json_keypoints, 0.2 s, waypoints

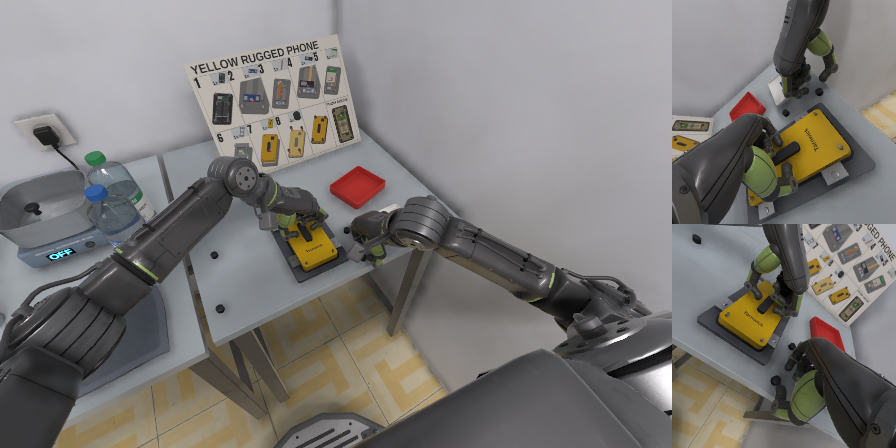R 408 -236 16, 0 -1 -100, 99 11 0, 14, tips 18 27 107, 17 67 108, 6 44 74, -10 40 64, -22 40 58. L 506 -131 24, -1 0 -100, -10 99 0, 15, tips 17 -26 107, 17 -68 108, 6 -44 74, -10 -40 66, -21 -39 60. Base. Head -23 49. Camera 94 -33 538, 60 -26 -76, -39 -92 0
{"right": {"points": [408.0, -234.9, 135.6, 391.1, -237.6, 15.7, 424.6, -234.0, 15.6], "thumb": [17.5, 26.8, 106.6], "index": [17.2, 67.2, 107.6], "middle": [6.4, 43.7, 73.9], "ring": [-9.6, 40.3, 63.9], "little": [-21.8, 39.8, 58.4]}, "left": {"points": [507.4, -130.4, 144.1, 504.0, -113.3, 24.1, 507.6, -148.1, 24.2], "thumb": [17.2, -26.1, 106.6], "index": [17.2, -68.1, 107.7], "middle": [6.4, -43.9, 73.7], "ring": [-9.7, -40.3, 65.9], "little": [-21.5, -38.8, 59.6]}, "base": [0.0, 0.0, 0.000], "head": [-0.403, 0.854]}

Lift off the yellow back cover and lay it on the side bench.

{"right": {"points": [407.2, -233.9, 141.5, 391.3, -237.0, 21.3, 425.7, -233.6, 21.7], "index": [17.8, 67.6, 107.4], "middle": [6.4, 43.2, 73.1], "ring": [-9.6, 40.3, 64.7], "little": [-21.6, 38.8, 59.6]}, "left": {"points": [507.5, -130.9, 144.6, 504.1, -114.0, 24.6, 507.7, -148.4, 24.6], "thumb": [17.5, -25.8, 105.8], "index": [17.7, -68.3, 107.9], "middle": [6.4, -44.1, 73.6], "ring": [-9.8, -40.2, 65.9], "little": [-21.3, -38.8, 59.6]}, "base": [0.4, 0.5, 0.000]}
